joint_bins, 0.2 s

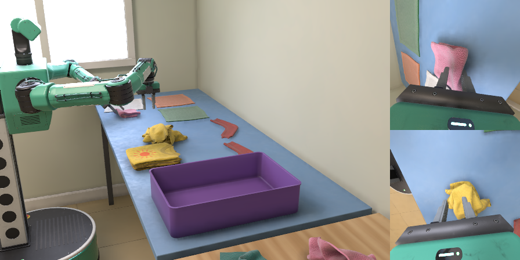R joints 96 32 -88 95 95 -95 -26, 604 -125 154, 0 0 -100, 100 0 0, 35. L joints 76 62 -92 137 38 -78 -9, 510 246 38, 61 1 -79, -79 0 -61, 30. Torso joints 529. Base. Camera 187 -2062 740, 30 89 -34, 94 -33 -2

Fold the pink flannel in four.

128 128 128 128 128 128 128 82 129 128 129 129 129 127 128 93 128 128 128 128
